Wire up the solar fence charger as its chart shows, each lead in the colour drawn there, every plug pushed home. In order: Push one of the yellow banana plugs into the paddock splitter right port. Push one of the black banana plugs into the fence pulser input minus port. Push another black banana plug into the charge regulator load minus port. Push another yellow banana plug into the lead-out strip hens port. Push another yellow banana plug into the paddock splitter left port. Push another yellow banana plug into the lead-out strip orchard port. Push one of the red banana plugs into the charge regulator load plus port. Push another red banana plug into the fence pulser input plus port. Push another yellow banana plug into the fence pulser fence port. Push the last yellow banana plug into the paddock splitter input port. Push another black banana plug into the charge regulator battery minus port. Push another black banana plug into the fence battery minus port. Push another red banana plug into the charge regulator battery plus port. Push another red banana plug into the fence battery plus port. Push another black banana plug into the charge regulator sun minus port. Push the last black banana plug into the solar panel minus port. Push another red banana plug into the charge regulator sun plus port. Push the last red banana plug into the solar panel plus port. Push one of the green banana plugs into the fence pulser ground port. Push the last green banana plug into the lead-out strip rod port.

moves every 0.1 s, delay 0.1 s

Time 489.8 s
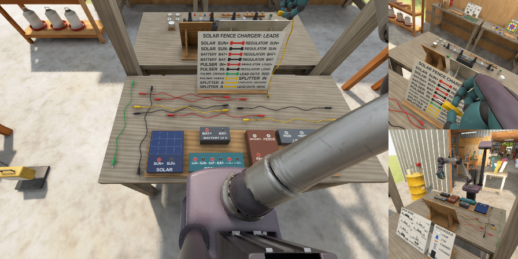C562 R573574401467594496489500599000t519535606i519556607m506545563r490543556l478541551e577538290 E500562

hold
hold
hold
hold
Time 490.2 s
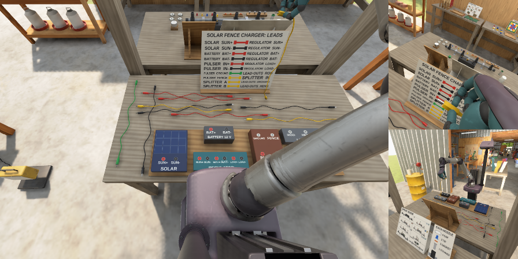C562 R573574401466594496489501599000t519535606i519556607m506545563r490543556l478541551e577538290 E500562

hold
hold
hold
hold
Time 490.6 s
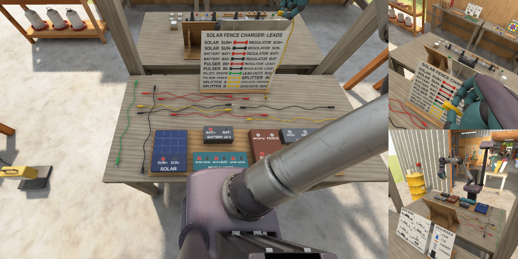C562 R573574401466594496489500599000t519535606i519556607m506545563r490543556l478541551e577538290 E500562

R505505495500500499500
R511513491500499497500
R522526483501499494500
R532537477501498491500
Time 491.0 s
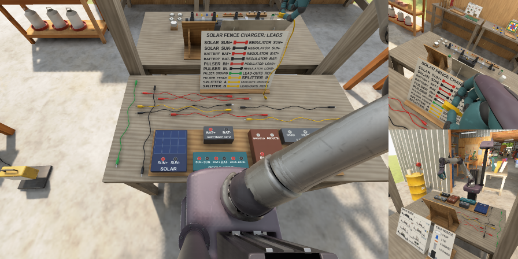C562 R575577399468595496488501599000t519535606i519556607m506545563r490543556l478541551e578538288 E500562

R540546471502498487500
R543551469502497484500
R543553468503496481500
R543553468503495478500
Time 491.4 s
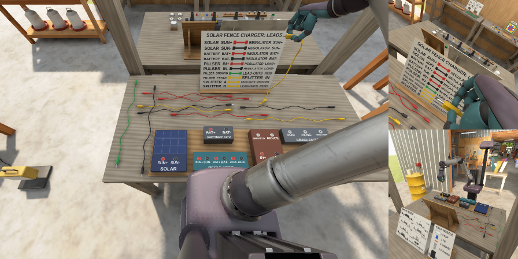C562 R589593390483598497486501599000t519535606i519556607m506545563r490543556l478541551e579536280 E500562

R543553467504494474500
R542553467505494471500e497496476
R542554466506493469500e498497477
R542554466507493468500
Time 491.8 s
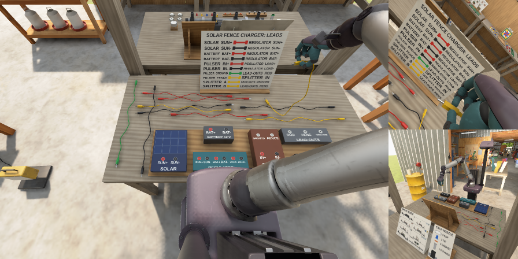C562 R605611380513599501480501598000t519535606i519556607m506545563r490543556l478541551e578535272 E500562

R542555466508493469500
R542555467508493470500
R542555467508493472500
R543555467508494474500t500521490
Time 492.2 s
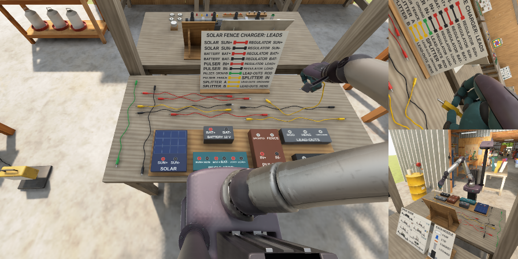C562 R621630369547588512472502596000t519535606i519555607m506545563r490543556l478541551e581537267 E500562

R543555467507495477500
R544556468507496480500
R543556469506496483500
R541556470505496486500
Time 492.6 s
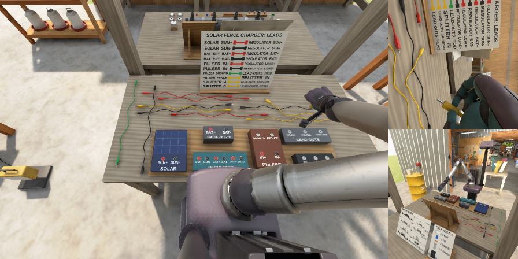C562 R637649358567571522467502594000t518535606i519556607m506545563r490543556l478541551e595547264 E500562

R533552476504497490500
R522547483502499493500e534543491
R511537491e524532498
R504526496e515521502
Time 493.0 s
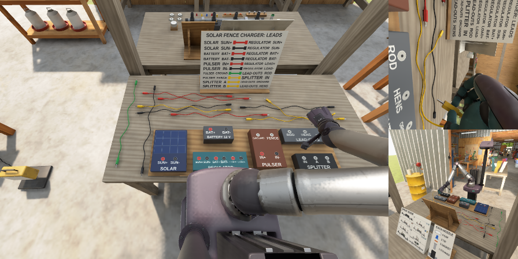C562 R648666351574562526464503593000t519535607i519556607m506545563r490543556l478541551e607562261 E500562

R501514499e508511503
R500506499500500500500e503505502
Re501501501
hold
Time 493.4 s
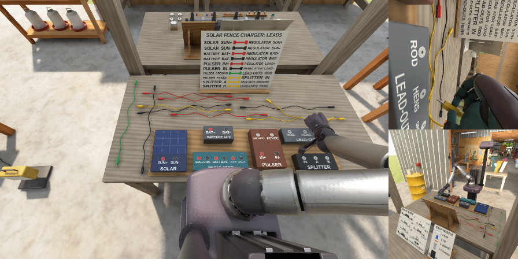C562 R649671350574562526465503593000t519535607i519556607m506545563r490543556l478541551e609565261 E500562

hold
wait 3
R498499501
hold
hold
